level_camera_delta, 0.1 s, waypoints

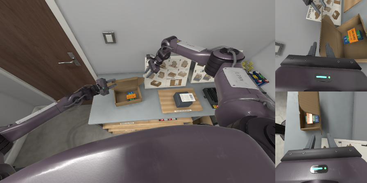R 74 562 512, -49 87 -9, -21 -2 98, 40. L -175 552 422, 65 34 68, 12 84 -54, 30. Base. Head -12 58. Camera 779, 0 85 53, 100 0 0

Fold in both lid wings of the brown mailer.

R500500500 L486490486502500501500 B500500500 E503500
